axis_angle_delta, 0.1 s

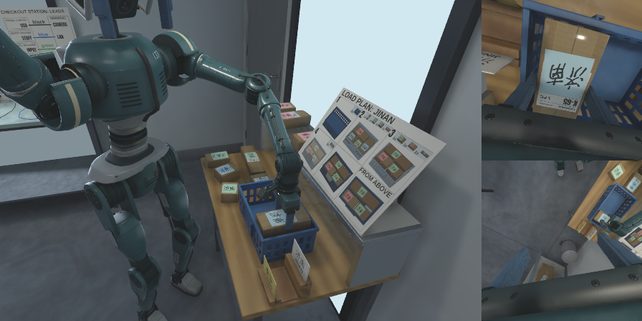R 371 -190 721, 0 0 -100, 0 100 0, 110. L 550 104 135, 1 2 -100, -72 69 1, 76. Base. Camera 764 -528 775, -43 72 -54, 86 51 0

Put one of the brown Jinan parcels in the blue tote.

right position: -0.1 0.0 0.0
left position: 0.1 0.1 -4.0; rotation: 0.01 -0.97 -0.24 0.2; gripper: 6.2
